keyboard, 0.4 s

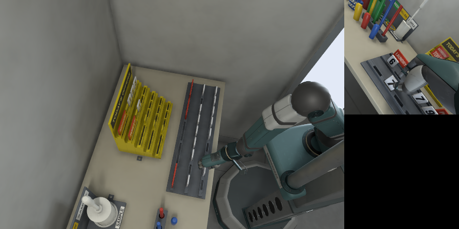R 181 1179 356, -10 100 0, -99 -10 -9, 10, tips 16 29 124, 15 65 125, 7 44 75. Base. Camera 1245, 2 88 47, 100 -3 0

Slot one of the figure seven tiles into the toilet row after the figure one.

> f22 x10 thumb -1 4 0 index 0 -7 0
